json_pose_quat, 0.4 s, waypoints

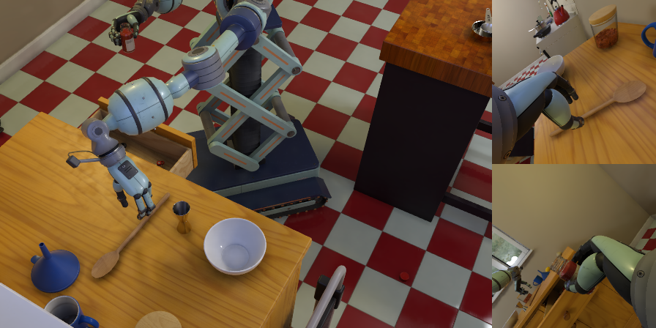R 424 -13 929, 0 100 -1, 100 0 5, 36, tips 15 21 124, 21 72 125, 4 72 126, -13 72 122. L 497 738 973, 7 5 -100, 67 -75 1, 39, tips 15 -20 125, 24 -74 125, 6 -74 125, -10 -40 66. Camera 441 1560 2081, -17 -62 -77, -96 27 0
{"right": {"position": [0.424, -0.013, 0.929], "rotation": [0.487, -0.487, -0.515, -0.510], "gripper": 0.036, "thumb": [0.015, 0.021, 0.124], "index": [0.021, 0.072, 0.125], "middle": [0.004, 0.072, 0.126], "ring": [-0.013, 0.072, 0.122]}, "left": {"position": [0.497, 0.738, 0.973], "rotation": [0.010, -0.933, -0.357, -0.042], "gripper": 0.039, "thumb": [0.015, -0.020, 0.125], "index": [0.024, -0.074, 0.125], "middle": [0.006, -0.074, 0.125], "ring": [-0.010, -0.040, 0.066]}}

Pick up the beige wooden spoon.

{"right": {"position": [0.424, -0.013, 0.930], "gripper": 0.021, "thumb": [0.016, 0.044, 0.118], "index": [0.021, 0.062, 0.123], "middle": [0.004, 0.064, 0.123], "ring": [-0.012, 0.068, 0.121]}, "left": {"position": [0.494, 0.744, 0.904], "rotation": [0.010, -0.931, -0.364, -0.031], "gripper": 0.040, "thumb": [0.015, -0.019, 0.125], "ring": [-0.009, -0.040, 0.066]}}
